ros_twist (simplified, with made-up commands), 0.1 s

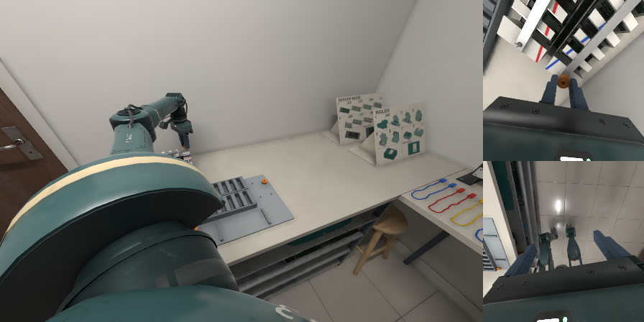R 398 -124 313, 0 0 -100, 0 -100 0, 110. L 260 781 141, 0 0 -100, -21 98 0, 23. Base. Head 54 36. Camera 81 71 538, 48 65 -59, 81 -59 0

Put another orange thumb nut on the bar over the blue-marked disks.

right_twist: {linear: {x: 0.000, y: 0.000, z: 0.000}, angular: {x: 0.00, y: 0.00, z: 0.00}}
right_gripper: {position: 0.110}
left_twist: {linear: {x: -0.003, y: -0.004, z: -0.014}, angular: {x: 0.00, y: 0.00, z: -0.64}}
left_gripper: {position: 0.000}
cmd_vel: {linear: {x: 0.000, y: 0.000}, angular: {z: 0.00}}
head: {pan: 0.00, tilt: 0.00}
